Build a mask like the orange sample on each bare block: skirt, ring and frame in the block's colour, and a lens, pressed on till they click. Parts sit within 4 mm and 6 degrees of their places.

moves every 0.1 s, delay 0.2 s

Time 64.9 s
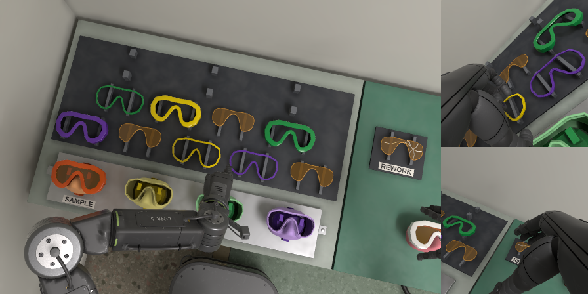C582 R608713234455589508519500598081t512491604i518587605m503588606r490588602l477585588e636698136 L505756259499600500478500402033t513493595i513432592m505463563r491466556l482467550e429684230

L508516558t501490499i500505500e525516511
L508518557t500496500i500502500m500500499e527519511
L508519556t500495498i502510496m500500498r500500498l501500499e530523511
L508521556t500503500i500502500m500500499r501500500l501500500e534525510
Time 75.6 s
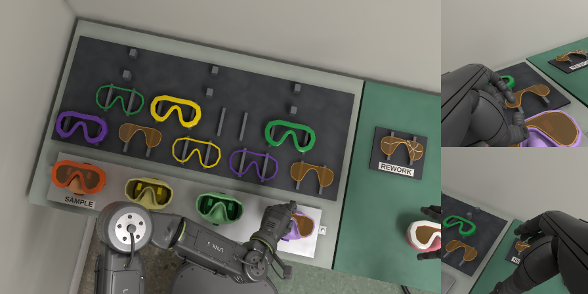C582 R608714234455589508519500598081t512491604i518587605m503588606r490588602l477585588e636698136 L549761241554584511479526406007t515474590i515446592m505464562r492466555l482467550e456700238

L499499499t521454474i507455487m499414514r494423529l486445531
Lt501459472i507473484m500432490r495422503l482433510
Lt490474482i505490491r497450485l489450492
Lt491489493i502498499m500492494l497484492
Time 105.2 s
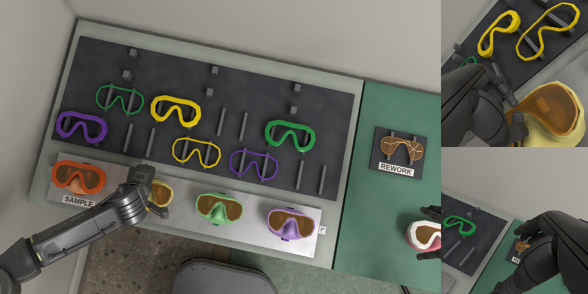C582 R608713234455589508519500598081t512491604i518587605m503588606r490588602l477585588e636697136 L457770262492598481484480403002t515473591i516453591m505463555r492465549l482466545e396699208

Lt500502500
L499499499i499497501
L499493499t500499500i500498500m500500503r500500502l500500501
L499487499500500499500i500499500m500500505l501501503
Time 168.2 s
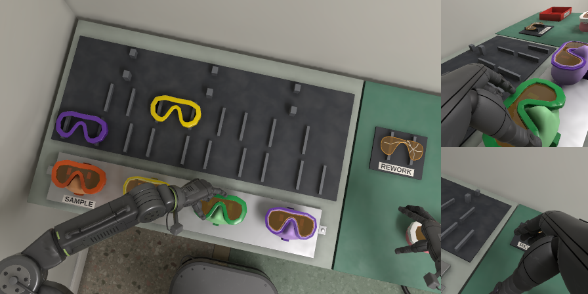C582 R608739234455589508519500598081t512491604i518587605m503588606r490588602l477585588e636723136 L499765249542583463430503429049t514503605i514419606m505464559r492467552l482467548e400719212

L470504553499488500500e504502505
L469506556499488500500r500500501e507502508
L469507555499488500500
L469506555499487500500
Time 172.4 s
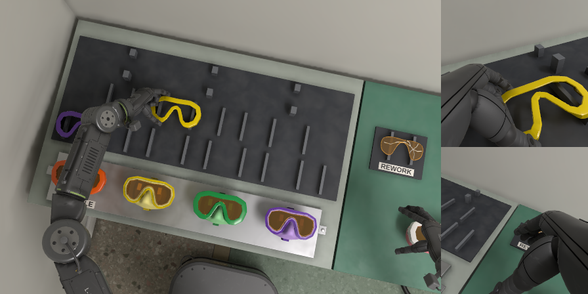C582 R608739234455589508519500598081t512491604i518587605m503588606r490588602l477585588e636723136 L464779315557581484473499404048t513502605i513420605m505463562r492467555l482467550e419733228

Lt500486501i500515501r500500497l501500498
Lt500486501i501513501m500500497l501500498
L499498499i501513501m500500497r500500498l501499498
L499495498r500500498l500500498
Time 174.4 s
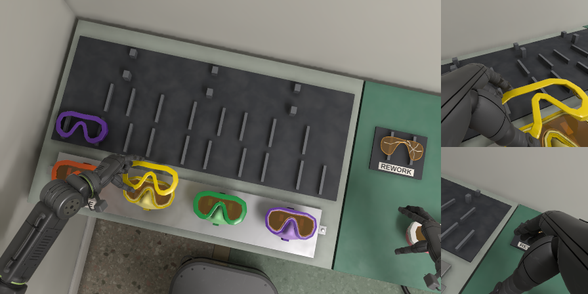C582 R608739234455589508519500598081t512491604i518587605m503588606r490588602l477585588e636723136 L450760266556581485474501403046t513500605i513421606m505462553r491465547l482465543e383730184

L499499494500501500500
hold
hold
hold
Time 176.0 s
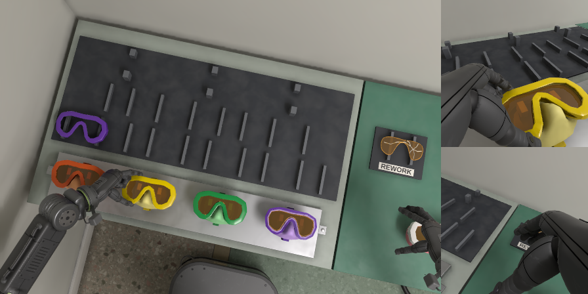C582 R608739234455589508519500598081t512491604i518587605m503588606r490588602l477585588e636723136 L448769259562576482473499404046t514501605i513422606m505462553r491465547l482465543e382732178

Lt499500500i499500500r500500499
Lt500501500i500499500r500501500
Lt500501500i500498500r500501500
Lt500502500i500498500
Lt500502500i500498500
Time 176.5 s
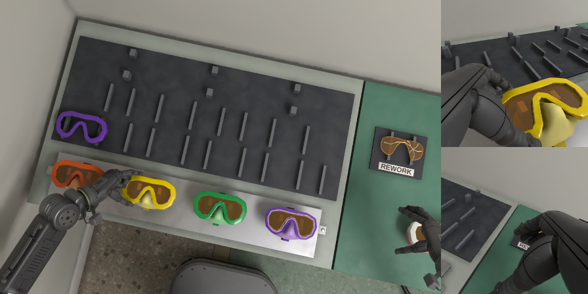C582 R608739234455589508519500598081t512491604i518587605m503588606r490588602l477585588e636723136 L448769259562576482473499404049t514502605i513420606m505462553r491465547l482465543e382732178

Lt500504499i500496499m500501503r500500502l500500501
Lt499503499i500496499m500500505r500500504l501502503
Lt499503499m500500505l500502504
Li500498500m500500505l500501502
Lm500501504r500499503l500500501
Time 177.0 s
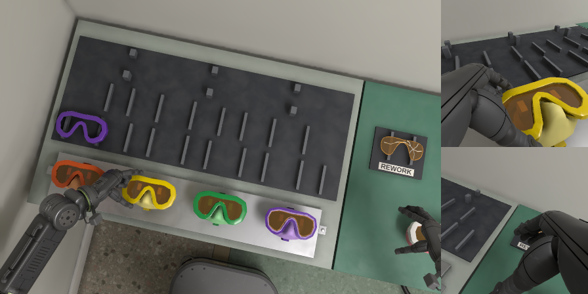C582 R608739234455589508519500598081t512491604i518587605m503588606r490588602l477585588e636723136 L448769259562576482473499404055t514507604i513415605m505463557r492466550l482466545e382732178

Lm500501504l501500501
Lr500500503
Ll500500501
L500496499l500500501
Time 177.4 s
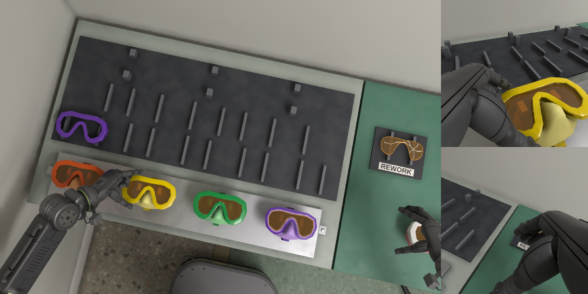C582 R608739234455589508519500598081t512491604i518587605m503588606r490588602l477585588e636723136 L448769259562576482473499404057t513508604i513413605m505463562r492465553l482467547e382732178

L500489499r500500501l500500501
L501481499501503500500l500500501
L503476499501508501500r500501501l500500501
L505478499502514502500l500500501
L507485499503518503500
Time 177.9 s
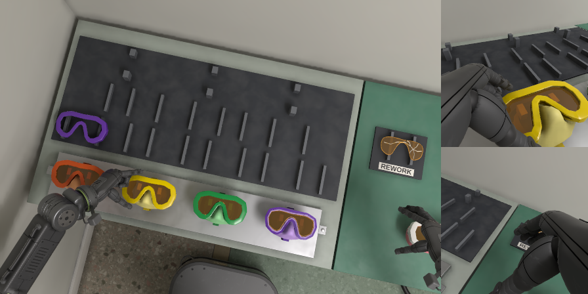C582 R608739234455589508519500598081t512491604i518587605m503588606r490588602l477585588e636723136 L448766259562577481472499404057t513508604i513414605m505463562r492466555l482467548e382732178

L509492498504521503500l501500501
L509495498504522503500
L509496498504522503500
L509497498504522503500
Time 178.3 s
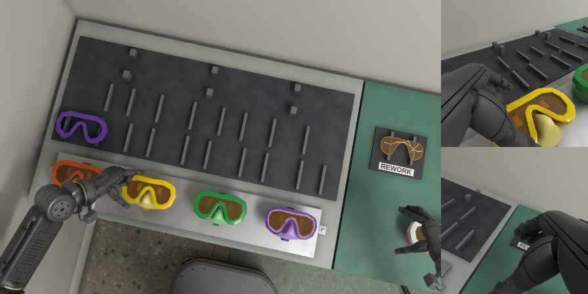C582 R608739234455589508519500598081t512491604i518587605m503588606r490588602l477585588e636723136 L449761259556579474457501410057t513508604i513414605m505463562r492466555l482467549e383730183

Re499500501 L508497498503518502500e508491519
L505498498502511501500
hold
hold
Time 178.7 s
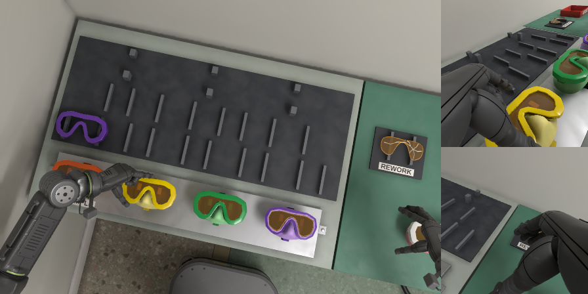C582 R608739234455589508519500598081t512491604i518587605m503588606r490588602l477585588e636723136 L452760258545582464434503425057t513508604i513414605m505463562r492467556l482467550e386728191

hold
hold
Lt500492501i500505501
Li500511501
Li500505500
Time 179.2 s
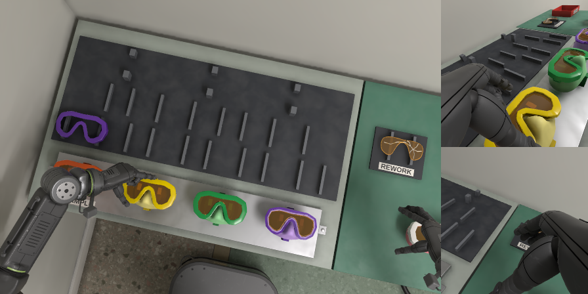C582 R608739234455589508519500598081t512491604i518587605m503588606r490588602l477585588e636723136 L453760258542583462430503429057t513508604i513414605m505463562r492467556l482467550e386727192

Lt500495500i500503500
Lt500498500
Lt500488501i500512501m500500499r500500499l500500499
Lt500499500i500501500m499500500r500499500l500500501
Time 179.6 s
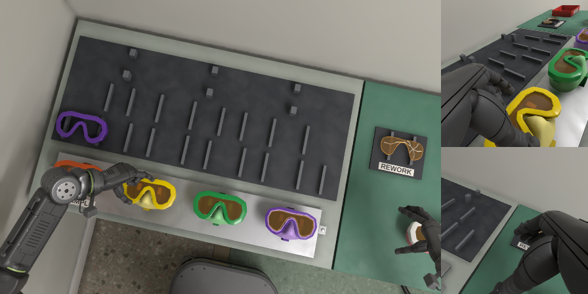C582 R608739234455589508519500598081t512491604i518587605m503588606r490588602l477585588e636723136 L453760258542583462430503429044t513499605i513421606m505463562r492467556l482467550e386727192

Lt500493500i500506500l499500500
Lt501476496i502522497m500500498r500500498l500500499
Lt500499500i500502500m501500500r500501500l501500500
L500503499t500508499i500492499l501500500
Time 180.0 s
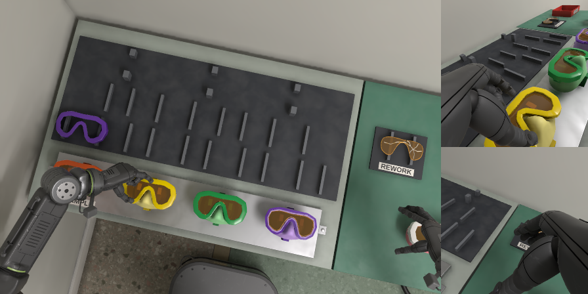C582 R608739234455589508519500598081t512491604i518587605m503588606r490588602l477585588e636723136 L453760258542583462430503429035t513493605i513428606m505463562r492466555l482467550e386727192

L500509499500501501500t499516500m500500501r500500501l500500501
L500514499
L500515499
L500513499
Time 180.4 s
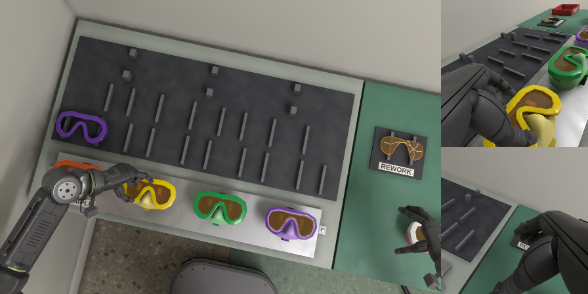C582 R608739234455589508519500598081t512491604i518587605m503588606r490588602l477585588e636723136 L453762258541583462429503429038t513495604i513426605m505463562r492467555l482467550e386727192

L500511499
L500510499
L500511499i499500500
L501513499
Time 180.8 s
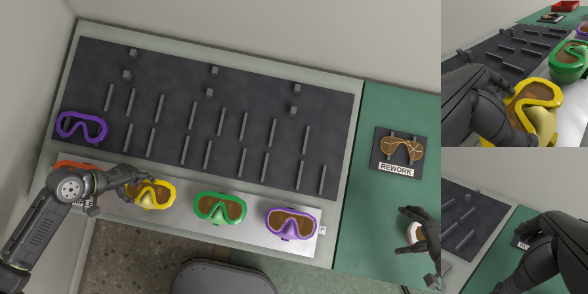C582 R608739234455589508519500598081t512491604i518587605m503588606r490588602l477585588e636723136 L453766258541583462429503430040t513497604i513424605m505463562r492466555l482467550e386728192

L501515499
L500514499t497499501
L500513499t496499501i496503501
Li497504501
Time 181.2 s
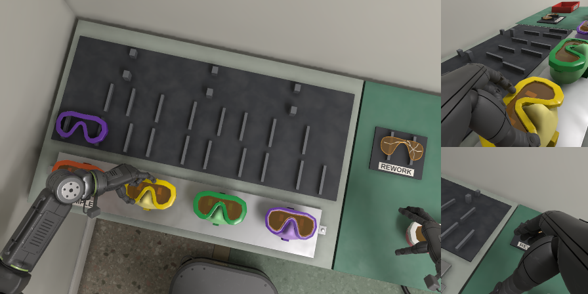C582 R608739233455589508519500598081t512491604i518587605m503588606r490588602l477585588e636723136 L453767258542583463429504429043t516498604i515421605m505463562r492466555l482467550e386728192

Lt493498501i497505501
Lt495493500i497510500
Lt496492500m500500499r500500499l500500499
L501506498t496494500i497509500
L501496498t496502501i498501501
L497485502500497502500t497510500i498493500m500500501r500500501
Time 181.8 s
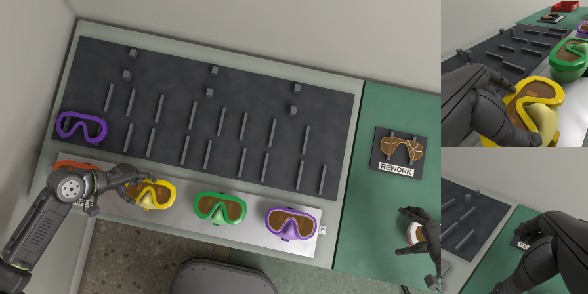C582 R608739233455589508519500598081t512491604i518587605m503588606r490588602l477585588e636723136 L453767258542583463429504430042t517497605i515422605m505463562r492466555l482467550e387728193

L489475510501494503500t497512499i498490499l500500501
L480474520502490505500t498511498i499490498
L471484530502486507500t499505499
L466496537503483508500i500499500
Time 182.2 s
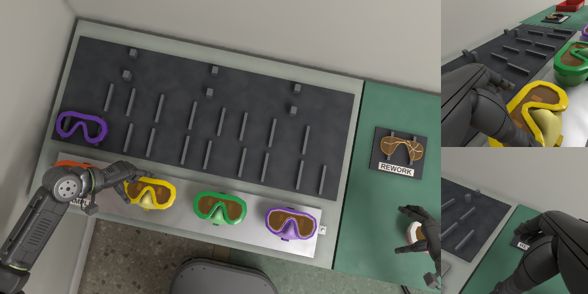C582 R608739234455589508519500598081t512491604i518587605m503588606r490588602l477585588e636723136 L451762261541584464432502427056t513507604i513414605m505463562r492466555l482467550e386728192

L464503540503482509500
L463504540504482509500
L463504540504482509500e507492512
L463505540504481509500e508491514
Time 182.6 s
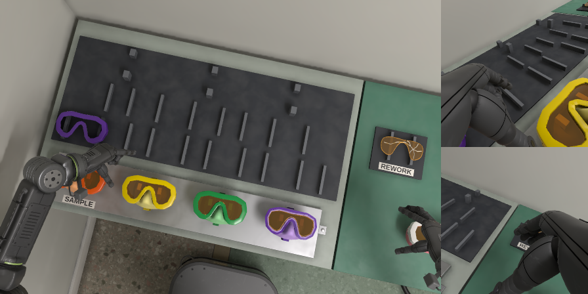C582 R608739234455589508519500598081t512491604i518587605m503588606r490588602l477585588e636723136 L439760274539588474447499415060t513510603i513412604m505463562r492466556l482467550e387726194

L463508541504481509500
L465512539504482509500
L468516535504484509500
L473517529503487507500
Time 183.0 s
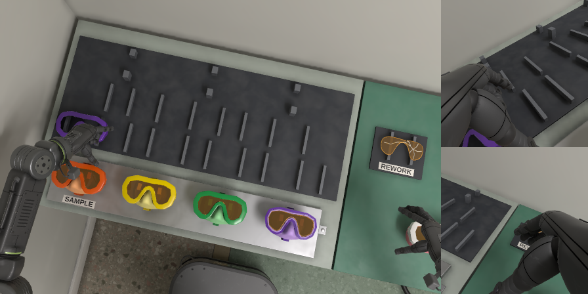C582 R608739234455589508519500598081t512491604i518587605m503588606r490588602l477585588e636723136 L428762287535592485465498406060t513510603i513412604m505463562r492466556l482467550e390724199

L479516522502489506500
L486511515502493504500
L493506508
hold
